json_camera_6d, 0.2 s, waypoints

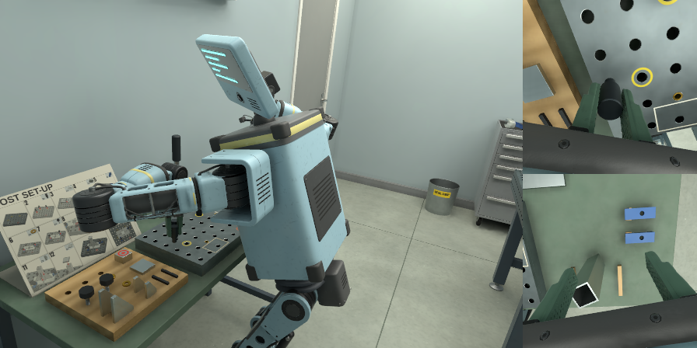R -44 -103 1709, -20 90 40, 33 -32 89, 82. L -296 197 1242, -7 94 34, 85 -13 51, 24. Base. Camera 719, 6 -93 -35
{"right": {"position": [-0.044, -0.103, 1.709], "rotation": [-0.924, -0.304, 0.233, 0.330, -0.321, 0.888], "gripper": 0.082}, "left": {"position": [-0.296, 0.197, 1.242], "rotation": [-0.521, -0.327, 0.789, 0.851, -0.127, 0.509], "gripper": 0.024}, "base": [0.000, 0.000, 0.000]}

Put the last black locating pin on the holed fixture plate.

{"right": {"position": [-0.044, -0.103, 1.709], "rotation": [-0.923, -0.305, 0.233, 0.330, -0.321, 0.888], "gripper": 0.082}, "left": {"position": [-0.269, 0.197, 1.269], "rotation": [-0.520, -0.328, 0.789, 0.852, -0.131, 0.507], "gripper": 0.000}, "base": [0.000, 0.000, 0.000]}
